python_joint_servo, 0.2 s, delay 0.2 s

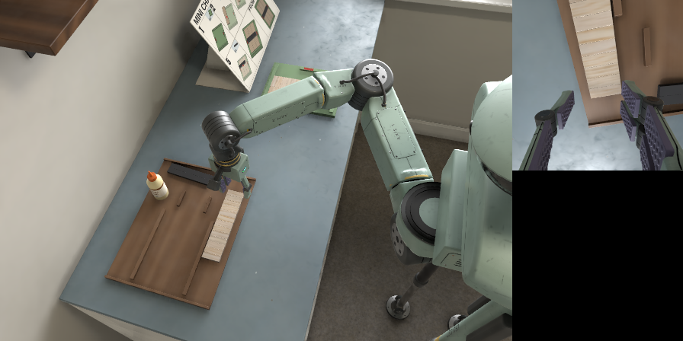R joints 65 103 -83 109 -75 92 -35, 684 -77 65, -1 1 -100, 98 -19 -1, 57. Torso joints 586. Base. Camera 383 414 1031, 23 -49 -84, -95 -30 -8
arm.servo_j([1.143, 1.793, -1.454, 1.895, -1.314, 1.609, -0.612])
arm.gripper.move(0.057)
torso.move(0.586)
base.move(0.000, 0.000, 0.000)

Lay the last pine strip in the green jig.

arm.servo_j([1.011, 1.786, -1.471, 1.899, -1.336, 1.591, -0.664])
